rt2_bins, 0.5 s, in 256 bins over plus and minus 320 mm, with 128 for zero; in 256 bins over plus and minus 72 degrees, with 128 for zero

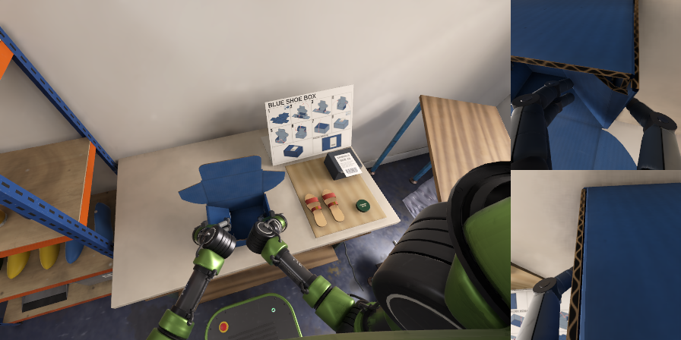R 443 -171 32, 56 -1 -83, 0 100 -1, 4, tips 0 -14 144, 12 8 143, -12 6 147. L 458 33 67, 54 -26 -80, 18 96 -19, 63, tips 0 40 146, 12 -40 147, -12 -39 147. Base. Head -16 56. Camera 99 -19 927, 54 -16 -83, -28 -96 0

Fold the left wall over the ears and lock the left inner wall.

0 128 128 128 128 128 128 255 128 128 128 128 128 128 128 128 128 127 129 125 133 126 132 145 128 127 128 128 127 128 128 131 128 128 128 128 128 128
